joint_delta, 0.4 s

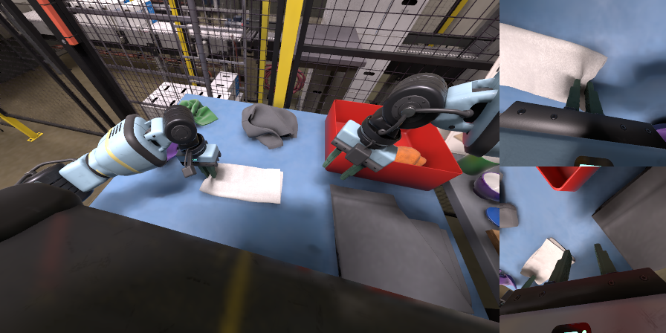R joints 138 37 -117 108 -72 63 -93, 484 -141 139, 0 18 -98, -41 -90 -16, 43. L joints 69 47 -48 116 68 -98 -120, 445 219 35, 2 -16 -99, -9 98 -16, 11. Torso joints 406. Base. Head 14 54. Camera 184 18 501, 56 14 -81, 25 -97 0

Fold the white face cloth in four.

R501500501500501501500501 L572474457504525460553495 B500500500
